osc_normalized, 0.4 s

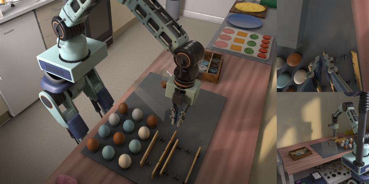R 605 -113 102, 0 0 -100, 100 1 0, 8. Base. Camera 737 -642 720, -36 65 -67, 87 49 0

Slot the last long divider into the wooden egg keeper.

[0.012, -0.504, -0.088, -0.004, 0.003, -0.028, 0.87, 0.000, 0.000, 0.000]
